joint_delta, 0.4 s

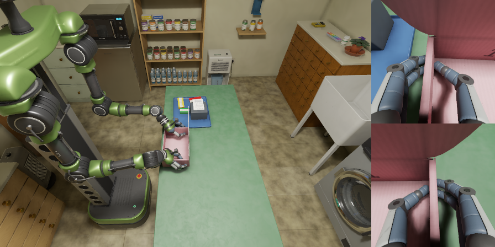R joints -10 -9 101 39 -50 65, 566 -107 872, 75 -6 -66, 1 -99 10, 8, tips 0 -15 144, 12 11 146, -12 9 145. L joints -5 -9 102 43 -53 58, 571 132 876, 77 5 -64, -2 -99 -10, 8, tips 0 9 145, 12 -17 146, -12 -15 147. Torso joints 684. Base. Camera 577 -684 1870, 1 67 -74, 100 -2 -1

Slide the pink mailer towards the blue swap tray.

R500497517493492510522t500490501i500512501m500514501 L508465585482458533536t500524501i500479501m500481500 B500500500
